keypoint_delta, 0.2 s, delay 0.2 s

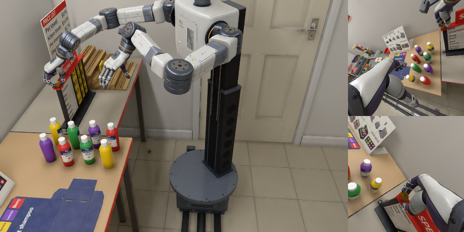R -579 799 1309, 0 100 0, -93 0 -36, 26, tips 7 25 123, 24 65 125, 5 67 126, -10 43 56, -22 42 51. L -267 707 1180, 0 100 0, 86 0 52, 96, tips 15 12 123, 21 -106 124, 4 -106 125, -13 -107 122, -28 -104 102. Base. Camera 1855, -1 61 79, 100 2 0

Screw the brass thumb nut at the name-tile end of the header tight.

R500500502514501505487501494t507494502i499510500m501507499r500498506l501498506 L500500500 B500500500
